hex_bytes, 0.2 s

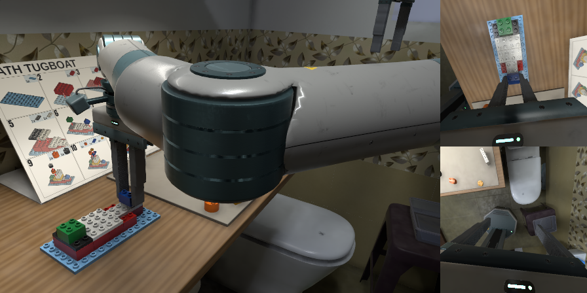R 470 63 955, 0 100 0, 73 0 68, 128. L -157 333 552, 0 100 0, -83 0 55, 31. Camera 385, 2 38 93, 100 -5 0

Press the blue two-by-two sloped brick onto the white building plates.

8008008008008008000007FB7FA834800800800FFF
